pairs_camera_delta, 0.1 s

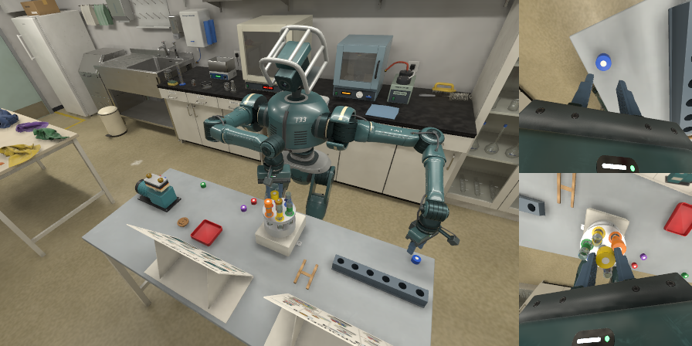R 55 78 928, 6 77 63, -100 4 5, 30. L 593 285 964, 8 77 63, -89 34 -30, 41. Base. Camera 943, -8 -78 -63

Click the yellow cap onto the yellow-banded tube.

R: position x=+15 y=+18 z=+2 rotation rx=-0.6 ry=-1.2 rz=-1.6 grip=-29 | L: position x=+14 y=+19 z=+10 rotation rx=-0.3 ry=-2.7 rz=-2.2 | base forward=+0 left=+0 turn_left=+0.0
